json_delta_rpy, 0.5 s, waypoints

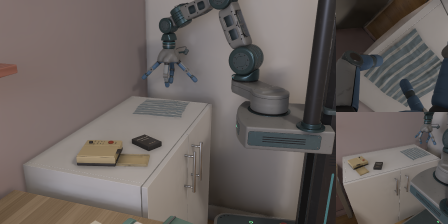R 497 -280 104, 0 0 -100, 5 100 0, 52, tips 0 -36 158, 124 0 138, 0 35 158, -124 0 138. Camera 196 1298 506, 18 -93 -33, -98 -19 -1

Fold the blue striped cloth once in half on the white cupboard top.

{"arm": {"position": {"x": 11.1, "y": 5.6, "z": -87.6}, "rotation": {"roll": 0.0, "pitch": 0.0, "yaw": 0.1}, "thumb": {"thumb_x": 0.0, "thumb_y": -0.1, "thumb_z": 0.0}, "index": {"index_x": 0.7, "index_y": 0.0, "index_z": 0.2}, "middle": {"middle_x": 0.0, "middle_y": 0.1, "middle_z": -0.1}, "ring": {"ring_x": -0.7, "ring_y": 0.0, "ring_z": 0.2}}}
